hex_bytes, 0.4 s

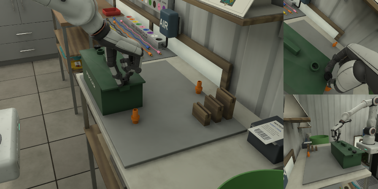R -61 451 842, -1 100 0, 88 1 47, 3, tips 9 50 177, 34 85 179, 9 63 99, -14 58 89, -31 58 80. Base. Camera 612, 0 52 85, 100 0 0

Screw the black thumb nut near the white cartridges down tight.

800800800800800800FFF85E7F97EE7AA812801800800800800800800800800800800800800
